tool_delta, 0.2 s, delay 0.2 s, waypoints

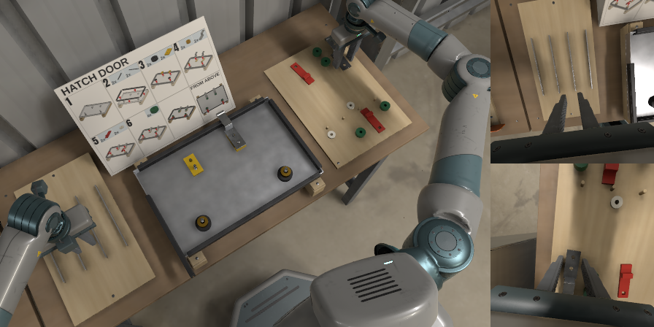R 309 1156 814, 0 100 0, -86 0 -52, 43. L -384 1032 207, 0 100 0, 84 0 54, 26. Base. Camera 1169, 0 93 37, 100 0 0

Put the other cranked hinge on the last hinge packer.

R500500500500500500465 L500500500500500500500 B500500500
